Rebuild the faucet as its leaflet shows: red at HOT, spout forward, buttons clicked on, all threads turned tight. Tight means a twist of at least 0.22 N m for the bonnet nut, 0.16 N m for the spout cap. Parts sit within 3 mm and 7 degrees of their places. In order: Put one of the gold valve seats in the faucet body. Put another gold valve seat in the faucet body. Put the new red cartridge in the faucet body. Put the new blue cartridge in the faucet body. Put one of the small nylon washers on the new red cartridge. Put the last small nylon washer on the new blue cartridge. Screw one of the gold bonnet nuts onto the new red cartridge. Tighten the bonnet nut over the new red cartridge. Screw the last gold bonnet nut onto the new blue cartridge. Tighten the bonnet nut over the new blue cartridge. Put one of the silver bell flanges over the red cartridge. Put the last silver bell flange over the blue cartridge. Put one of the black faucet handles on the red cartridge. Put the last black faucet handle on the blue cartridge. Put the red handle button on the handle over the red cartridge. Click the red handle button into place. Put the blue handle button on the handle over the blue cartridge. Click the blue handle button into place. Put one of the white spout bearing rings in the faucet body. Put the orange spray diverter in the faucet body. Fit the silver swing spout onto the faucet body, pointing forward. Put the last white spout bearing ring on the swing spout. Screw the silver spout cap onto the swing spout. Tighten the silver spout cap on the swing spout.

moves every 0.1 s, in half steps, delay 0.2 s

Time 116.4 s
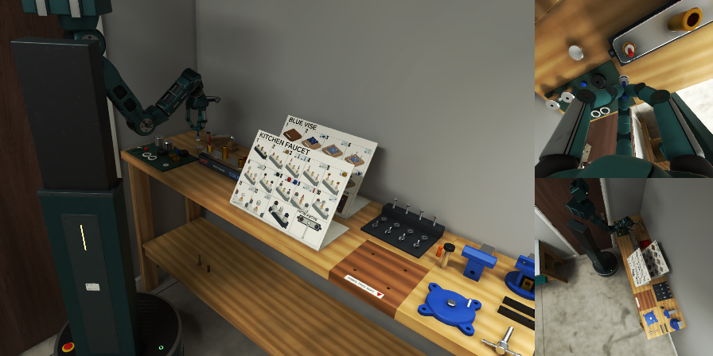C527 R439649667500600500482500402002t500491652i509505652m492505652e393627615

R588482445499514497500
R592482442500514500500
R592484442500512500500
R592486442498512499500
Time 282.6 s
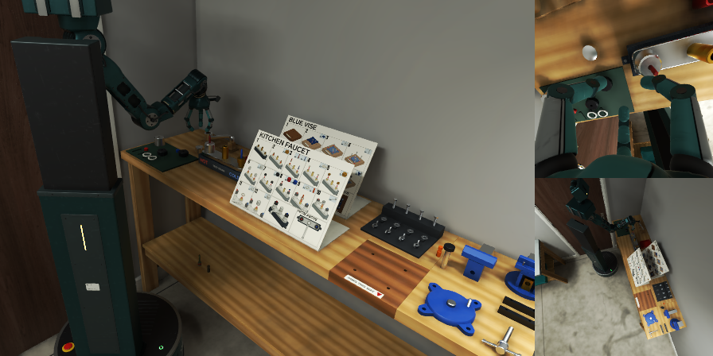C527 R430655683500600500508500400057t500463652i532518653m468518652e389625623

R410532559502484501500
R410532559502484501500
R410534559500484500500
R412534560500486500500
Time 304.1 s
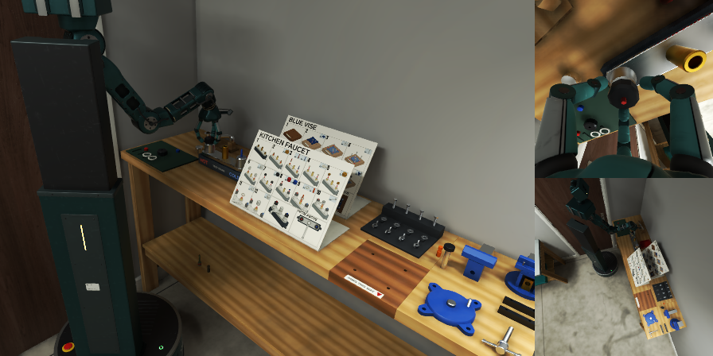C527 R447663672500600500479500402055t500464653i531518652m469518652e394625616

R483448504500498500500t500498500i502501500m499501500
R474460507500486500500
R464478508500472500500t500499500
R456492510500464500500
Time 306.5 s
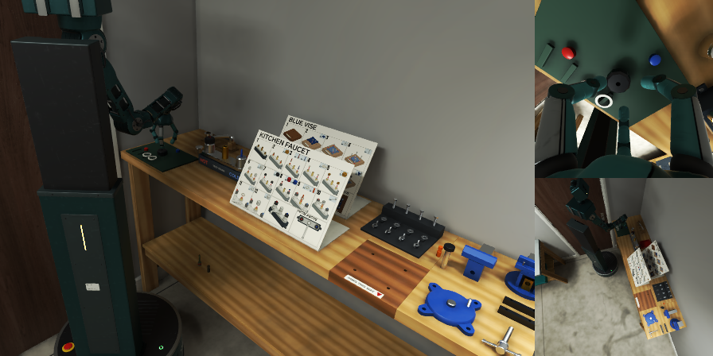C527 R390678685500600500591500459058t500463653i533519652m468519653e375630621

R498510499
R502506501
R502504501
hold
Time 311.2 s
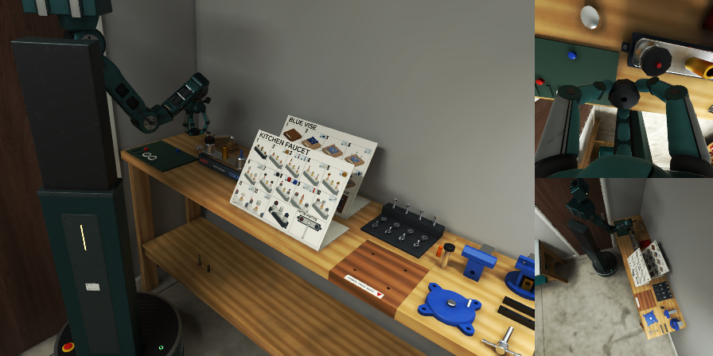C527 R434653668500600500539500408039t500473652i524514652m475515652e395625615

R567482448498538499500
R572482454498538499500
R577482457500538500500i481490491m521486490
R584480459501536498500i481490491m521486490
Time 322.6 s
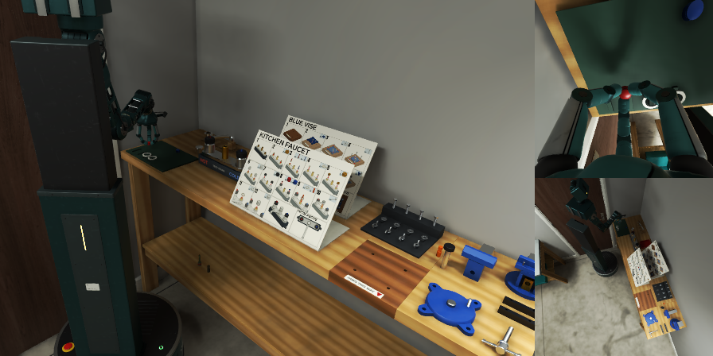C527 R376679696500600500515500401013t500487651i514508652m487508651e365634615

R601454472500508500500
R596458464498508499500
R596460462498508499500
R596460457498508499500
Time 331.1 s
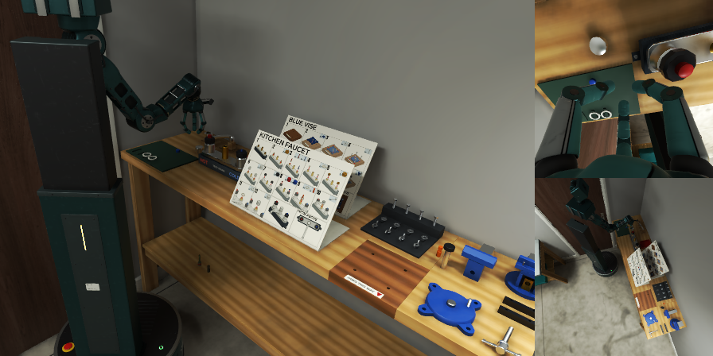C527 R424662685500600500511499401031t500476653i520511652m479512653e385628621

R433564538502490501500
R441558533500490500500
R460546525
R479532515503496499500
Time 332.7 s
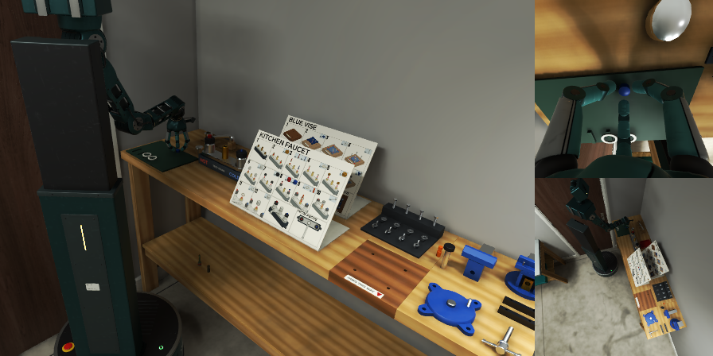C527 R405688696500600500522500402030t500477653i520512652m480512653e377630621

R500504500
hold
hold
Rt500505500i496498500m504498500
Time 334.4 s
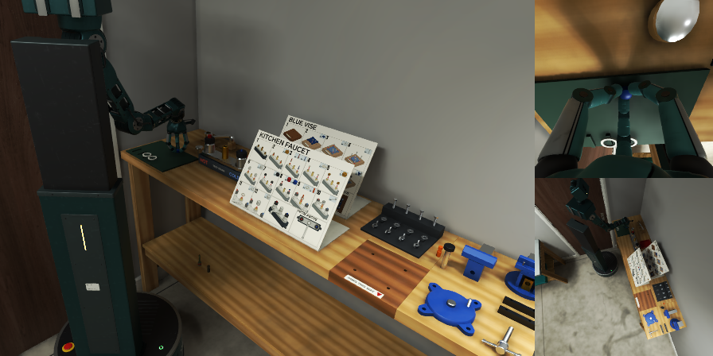C527 R405689696500600501522500402012t500488651i514508652m487508651e377630621

Ri477487485
R498498499
R498490499
R503480499
R507472497
R518462487499504502500
R535452475499510502500t500515492i476487485m523488485
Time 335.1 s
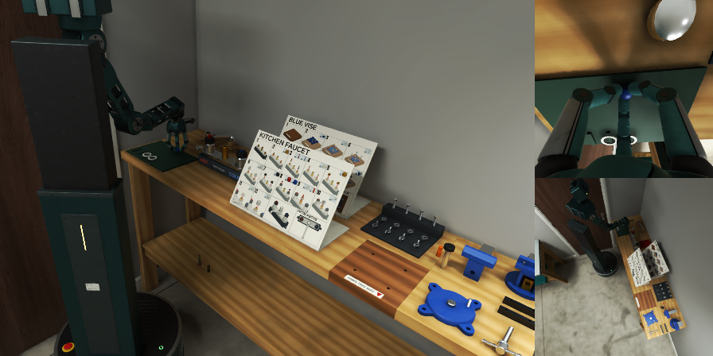C527 R405686696500600501522500402012t500488651i514508652m487508651e377630621

R550442463500512500500i476487485m524488485
R560434455500514500500i476488485m524488485
R564430453498516499500i476488485m524488485
R565428454498516499500i476488485m524488485
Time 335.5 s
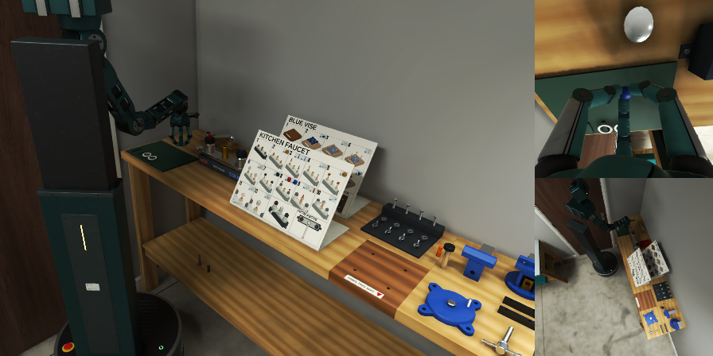C527 R413675690500600501515501401012t500488651i514508652m487508651e380630618

R566428452498516499500i476488485m524488485
R569430452500518500500i476488485m524489485
R570436450499518502500i476488485m524489485
R575444446499518502500i475488485m524489485
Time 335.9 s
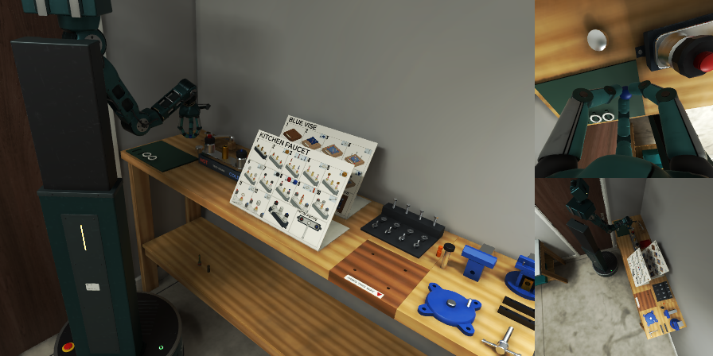C527 R427660680501600501503500400012t500488651i514508652m487508651e387628618

R578458441498520499500i475488485m524489485
R582472439498520499500i475488484m524489485
R585480438498520499500i475488484m524489485
R588484437500520500500i475488484m524489485
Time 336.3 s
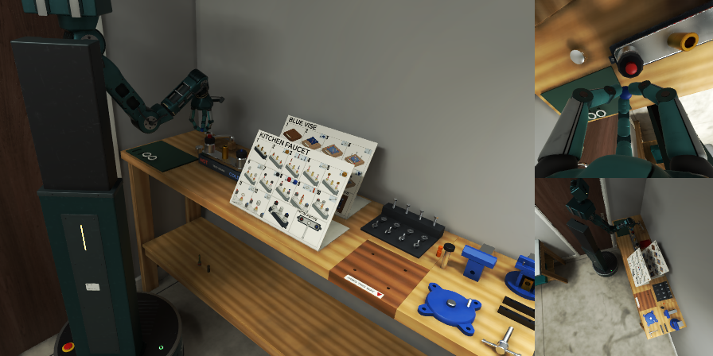C527 R444649668500600500489500401012t500488651i514508652m487508651e397624616

R588484437500518500500i475488484m524489485
R585482438498518499500i475488484m524489485
R586482436498518499500i475488484m524489485
R586484436500518500500i475488484m524489485
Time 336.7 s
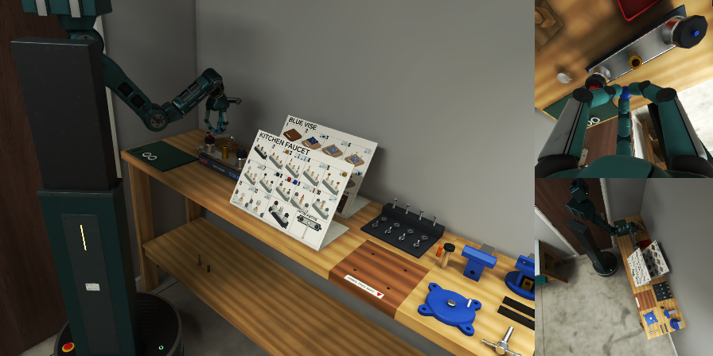C527 R462646655499600500475500403012t500488651i514508652m487508651e407619611

R577490443500514500500i475488484m524489485
R566500452499512497500i475488484m524490485
R548520466499510497500i475488484m524490485
R527546480i475489484m524490485
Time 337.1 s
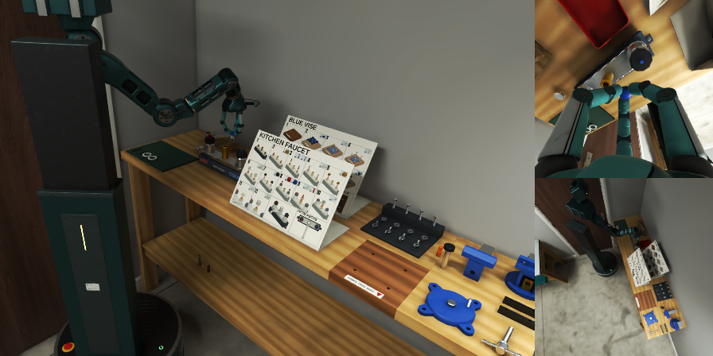C527 R479643642499600500464500407012t500488651i514508652m487508651e417612607

R511556490i475489484m525490485
R501548498i475489484m525490485
R500530500i475489484m525490485
Ri475489484m525490485
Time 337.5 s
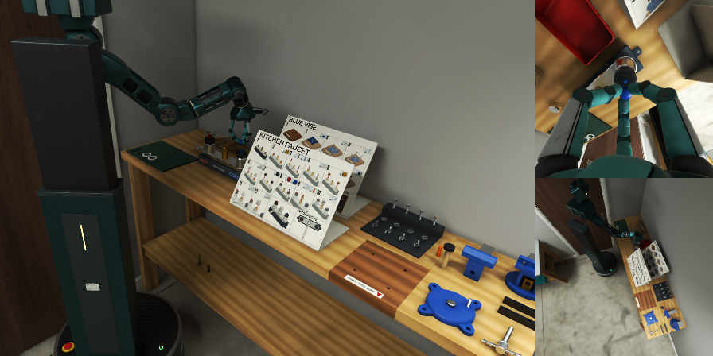C527 R485652638500600500461500408012t500488651i514508652m487508651e417613605

R500502500i474489484m525490485
Ri474489484m525490485
Ri474489484m525490485
R499502502i474489484m525490485
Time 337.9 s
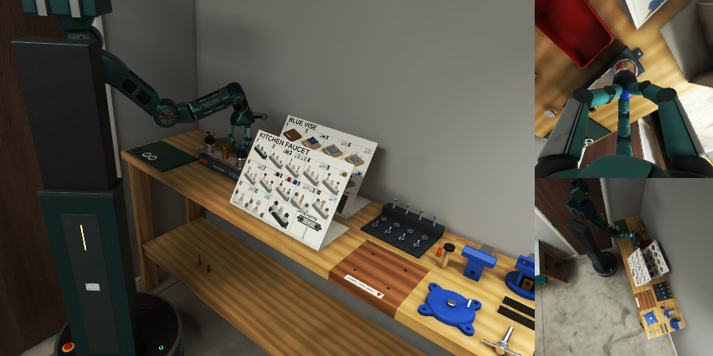C527 R485655638500600500461500408012t500488651i514508652m487508651e416614605

R499510502i474489483m525491484
R500516500t500514492i474489483m525491484
R500518500i474489483m525491484
R500512500i474489484m525491485
R500506500i475489484m525491485
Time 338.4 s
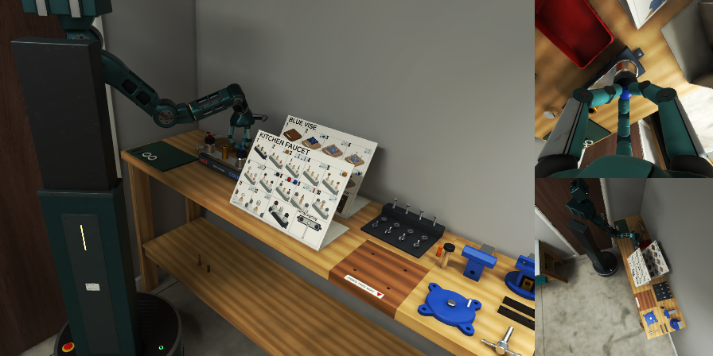C527 R485657638500600500461500408012t500488651i514508652m487508651e416614605

Ri474489484m525491485
Ri474489484m525491485
Ri474489484m525491485
Rt500507496i486494493m513495493
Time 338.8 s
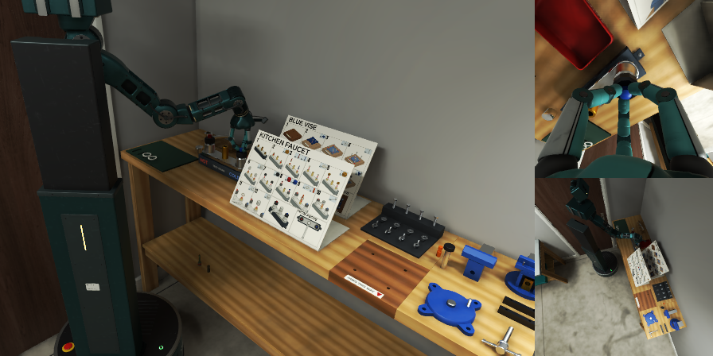C527 R485658638500600500461500408012t500488651i514508652m487508651e415614605

Rt500499500i499500500m501500500
Ri501500500m499500500
Rt500499500i501501500m499501500
Rt500498500i501501500m499501500
Rt500498500i502501500m498501500
Rt500497500i503502500m497502500
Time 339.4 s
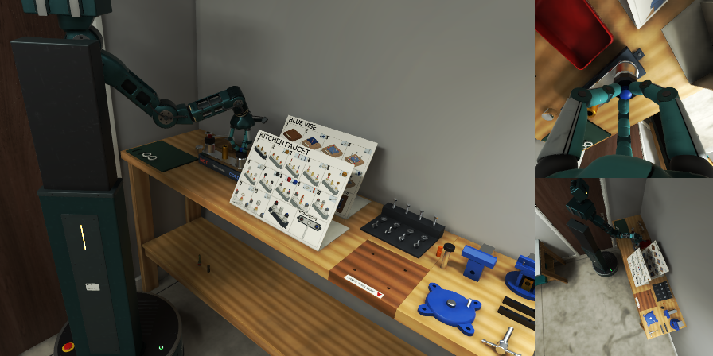C527 R485658638500600500461500408018t500485652i516509652m484509652e415614605

hold
Rt500497500i501501500m499500500
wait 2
Rt500498500
hold
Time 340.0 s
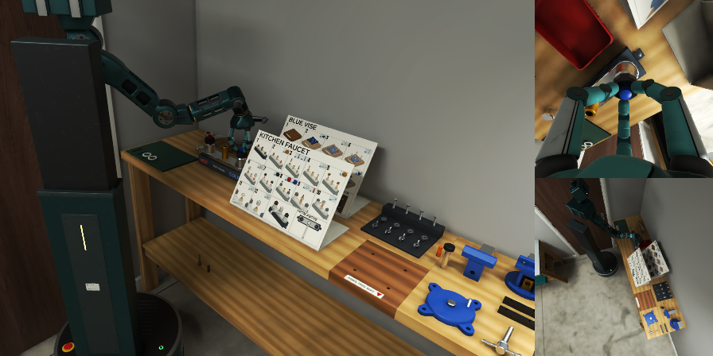C527 R485658638500600500461500408024t500480652i519511652m482510652e415614605

Rt500498500m499500500
Rt500499501
R498494499t500499501
R499486497
R499480497
R501476498
R501482498
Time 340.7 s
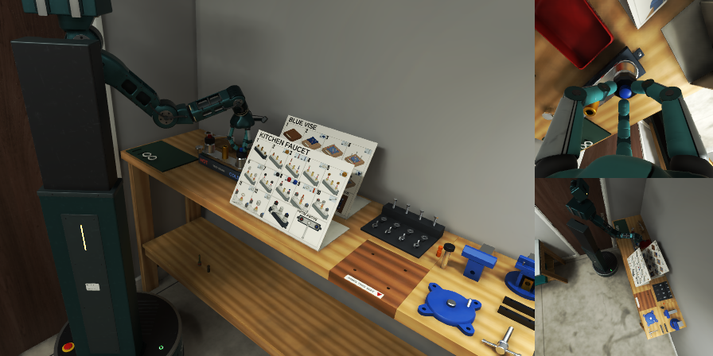C527 R485657638500600500461500408026t500479653i519511652m482511652e416614604

R501490498
hold
hold
Rt500505500i496498500m503498500
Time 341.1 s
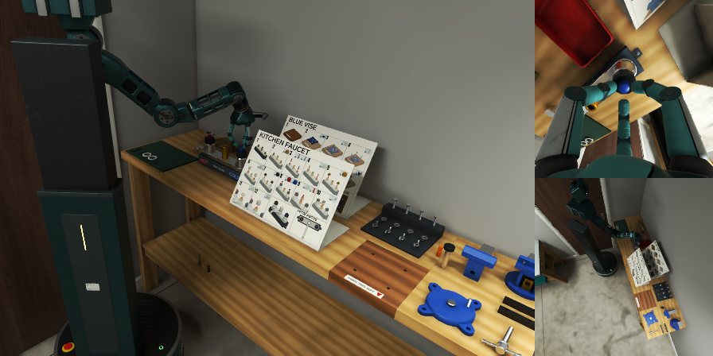C527 R485654637500600500461500408026t500479653i519511652m482511652e416614604

hold
Rt500505500i496498500
Rt500505500i496498500m503498500
Rt500505500i496498500m503498500
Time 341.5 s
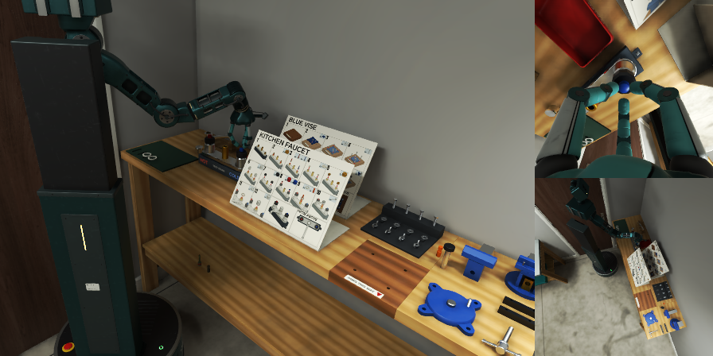C527 R485654637500600500461500408018t500483653i515509652m484509652e416614604

Rt500505500i496498500m503498500
Rt500505500i496498500m504498500
Rt500505500i496498500m504498500
Rt500505500i496498500m504498500
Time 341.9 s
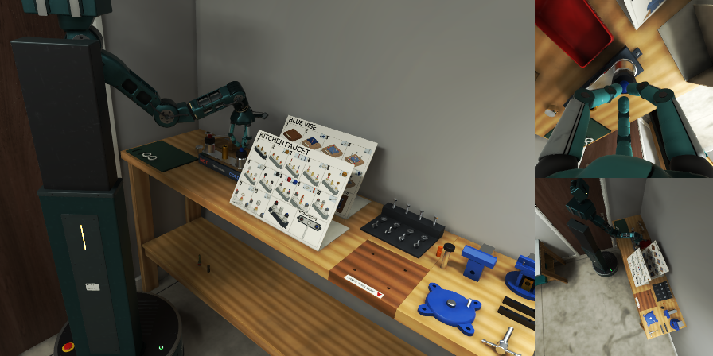C527 R485654637500600500461500408009t500489653i511506652m488507652e416614604

Rt500505500i496497500m504498500
Ri495497500m504498500
Rm504498500
R500504500m505497500
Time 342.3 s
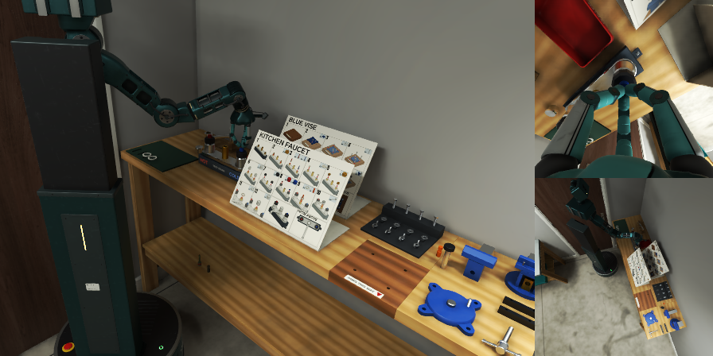C527 R485654637500600500461500408001t500493654i508505654m491505653e416614604

R500508500t500505498i495497497m504498498
R500514500t500506497i493496496m505497497
R500514500t500505497i494496497m504498497
R497520501t500507497i493496496m505497497
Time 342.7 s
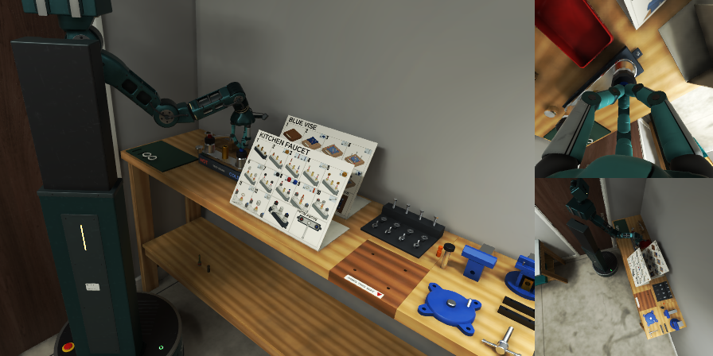C527 R485655637500600500461500408000t500493654i507504654m492505653e416614604

R499526502t500507497
R499532502
R499536502t500509496i490494495m508495496
R499538502
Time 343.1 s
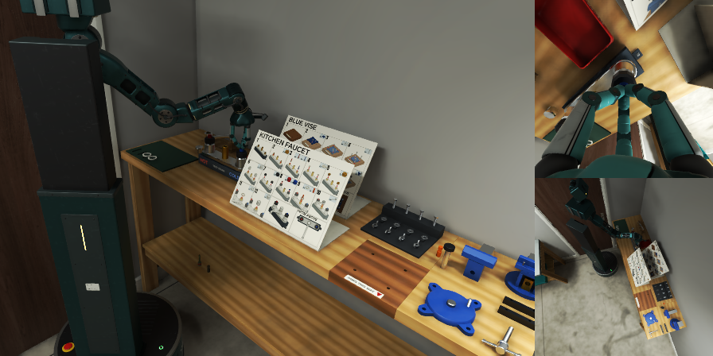C527 R485655637502600501461501408000t500494654i507504653m492505652e416614604

Ri490494495
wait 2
R500524500
R500506500
R500472500
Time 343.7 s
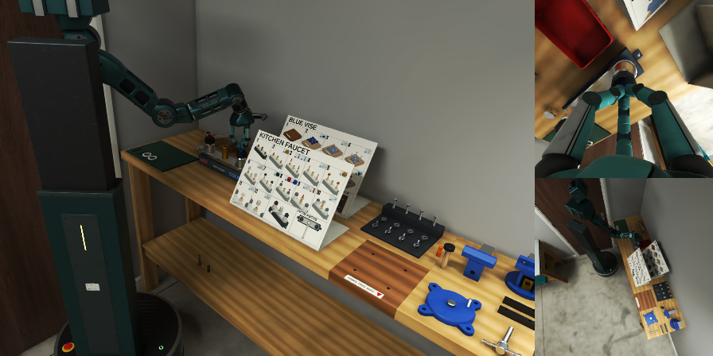C527 R485655637502600501461501408000t500494654i507504653m492505652e416614604

R499440502
R489428502t500500498i498499497m501500498
R472446506t500484499i512507499m488507500
R448474514t500476499i521512499m480512500
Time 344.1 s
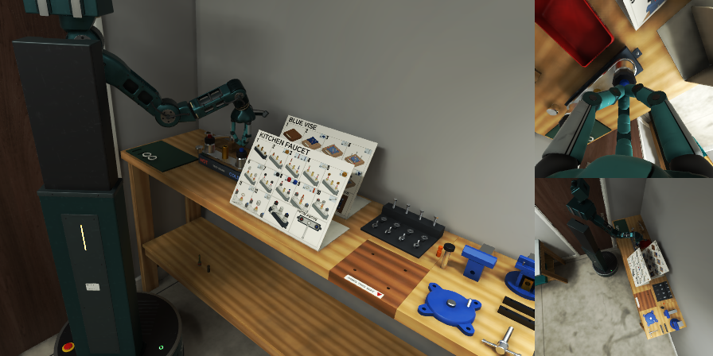C527 R485648638500600500461500408000t500494654i507504654m493504653e418612605

R427498525t500476500i520512500m480511501
R408514532
R399518535
R395520537
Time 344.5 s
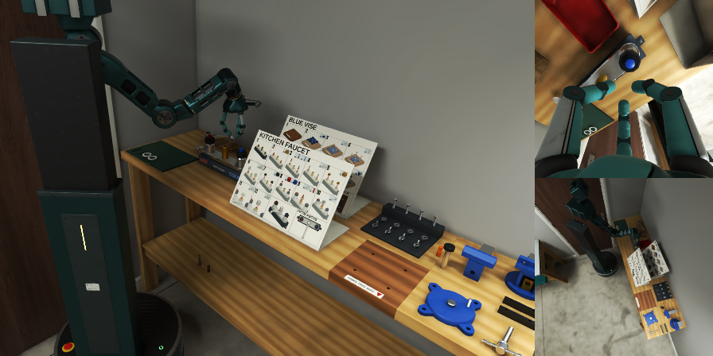C527 R473643641501600500461500408042t500470653i525514652m475515653e409619607

R396520543499498502500
R403520552499494502500
R411522562501490503500
R416526568502490501500
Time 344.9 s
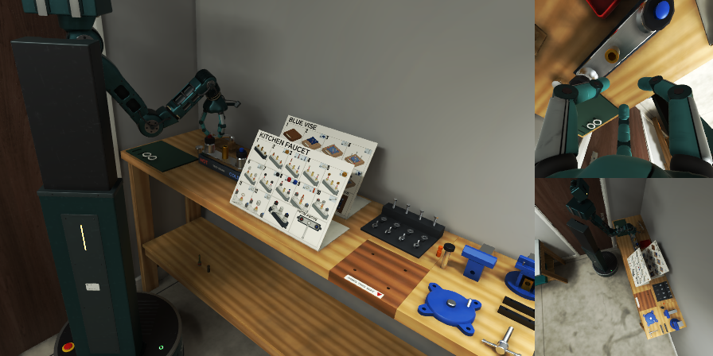C527 R451647650501600500462500407049t500467653i528516652m471517653e394628609

R419530567500490500500
R412538555500490500500
R406544539502490501500
R405552527502490501500
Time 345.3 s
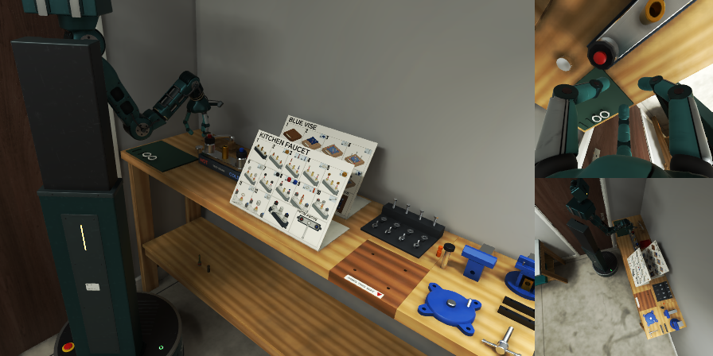C527 R433653664501600499469500405049t500467653i529516652m471517653e383631611

R406552521502490501500
R411552517500492500500
R420546513500492500500
R437536509500492500500
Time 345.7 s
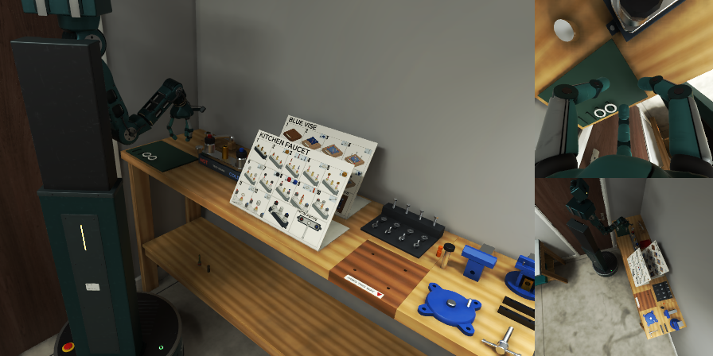C527 R413664669500600500476500403049t500467653i529516652m471517653e371636605

R451528506502494501500
R446532503501494503500
R431540501501492503500
R421546497500490500500
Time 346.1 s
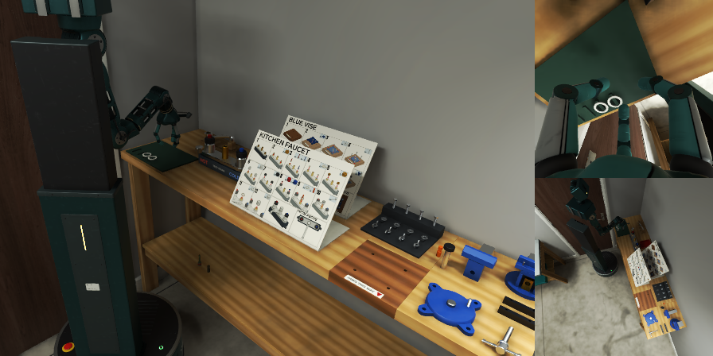C527 R400671671501600500481500402050t500467653i529516652m471517653e365637600

R422546495500488500500
R444536498500492500500
R468526498502496501500
R488518500
